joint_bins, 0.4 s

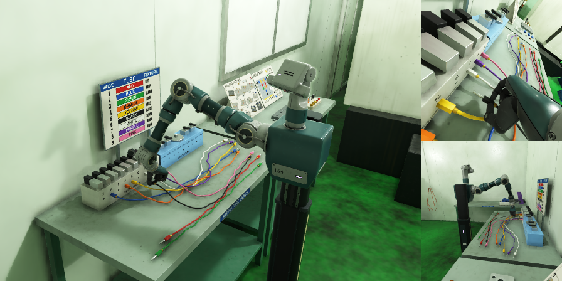R joints 11 112 -72 99 -83 63 -6, 108 -617 43, 6 -12 -99, -100 2 -6, 3, tips 19 33 107, 19 57 108, 6 45 63, -10 43 56, -22 42 51. Torso joints 749. Base. Camera 1305 349 979, -79 -44 -42, -50 86 4

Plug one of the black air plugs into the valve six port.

122 124 129 116 109 121 130 0 128 128 128 128 128 128 128 128 128 128 128 128 128 128 128 128 128 128 128
